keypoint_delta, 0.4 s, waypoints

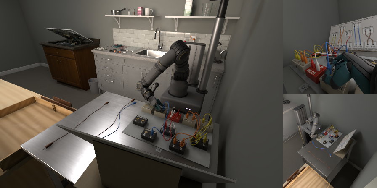R 143 477 664, 78 56 -28, -22 -16 -96, 0, tips 18 31 89, 16 49 91, 5 38 53. Base. Camera 621, 1 49 87, 100 -1 0

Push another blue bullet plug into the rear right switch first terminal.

R501508503499501499497497491t498516491i504481487m500500500 B500500500
